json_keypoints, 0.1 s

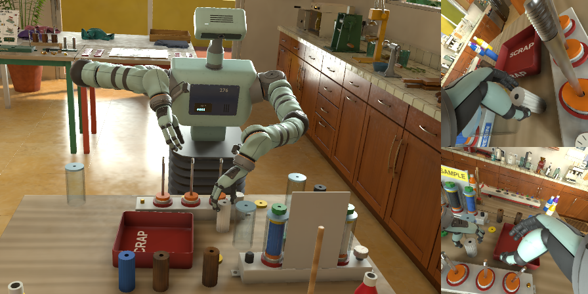R 595 -154 1040, 14 48 -86, 96 -28 0, 36, tips 13 15 105, 20 64 106, 6 63 105. L 667 -24 886, 0 0 -100, -59 81 0, 48, tips 13 -9 105, 20 -70 105, 5 -70 105. Base. Camera 1814 -223 1518, -92 14 -37, 13 99 7
{"right": {"points": [577.7, -211.7, 1144.2, 567.7, -145.9, 1040.5, 621.6, -161.9, 1040.4], "thumb": [12.8, 14.7, 104.6], "index": [20.0, 63.8, 105.6], "middle": [5.6, 63.2, 105.4]}, "left": {"points": [667.4, -23.9, 1006.2, 647.2, 4.0, 886.3, 687.3, -51.2, 886.1], "thumb": [12.8, -9.4, 104.8], "index": [20.0, -70.1, 105.5], "middle": [5.3, -70.1, 105.3]}, "base": [0.0, 0.0, 0.000]}

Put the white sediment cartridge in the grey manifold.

{"right": {"points": [577.6, -211.6, 1144.2, 567.8, -145.8, 1040.5, 621.5, -161.8, 1040.4], "thumb": [13.0, 15.1, 105.0], "index": [20.0, 63.2, 105.9], "middle": [5.6, 63.3, 105.4]}, "left": {"points": [667.2, -23.6, 1004.1, 649.3, 1.1, 884.1, 684.8, -47.9, 884.0], "thumb": [12.8, -13.3, 104.7], "index": [20.0, -65.2, 105.5], "middle": [5.3, -65.3, 105.3]}}
